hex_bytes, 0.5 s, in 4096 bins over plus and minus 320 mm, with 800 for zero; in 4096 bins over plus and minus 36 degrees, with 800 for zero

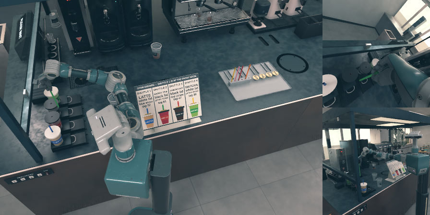R -641 1060 1029, -1 100 -1, -81 0 59, 0, tips 15 40 125, 24 53 126, 7 55 125, -10 40 63, -21 39 57. Base. Camera 1438, 0 77 64, 100 0 0

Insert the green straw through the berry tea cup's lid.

87282F8527F4819800FFF800800800800800800800800800800800800800800800800800802
